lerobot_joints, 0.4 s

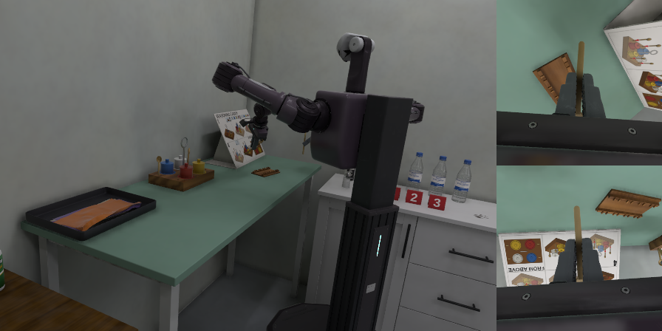R joints 101 79 -101 132 -45 -6 99, 479 -163 157, 52 47 -71, -67 74 0, 7. L joints 122 47 -117 123 -62 -6 67, 494 142 148, 43 -12 -90, 89 -9 44, 7. Torso joints 714. Base. Camera -929 1076 489, 82 -52 -25, -52 -85 8
{"right_j1.pos": 101.1, "right_j2.pos": 79.2, "right_j3.pos": -100.5, "right_j4.pos": 132.1, "right_j5.pos": -44.8, "right_j6.pos": -6.2, "right_j7.pos": 98.9, "right_grip.pos": 6, "left_j1.pos": 122.4, "left_j2.pos": 47.4, "left_j3.pos": -116.6, "left_j4.pos": 123.3, "left_j5.pos": -62.5, "left_j6.pos": -5.8, "left_j7.pos": 67.2, "left_grip.pos": 6, "t1.pos": 714.4, "forward.pos": 0.0, "left.pos": 0.0, "turn_left.pos": 0.0}

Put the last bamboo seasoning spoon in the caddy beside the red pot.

{"right_j1.pos": 101.1, "right_j2.pos": 79.2, "right_j3.pos": -100.5, "right_j4.pos": 132.0, "right_j5.pos": -44.8, "right_j6.pos": -6.2, "right_j7.pos": 98.9, "right_grip.pos": 0, "left_j1.pos": 120.5, "left_j2.pos": 56.2, "left_j3.pos": -115.0, "left_j4.pos": 125.3, "left_j5.pos": -59.0, "left_j6.pos": -4.4, "left_j7.pos": 74.5, "left_grip.pos": 0, "t1.pos": 714.4, "forward.pos": 0.1, "left.pos": 0.3, "turn_left.pos": 0.0}
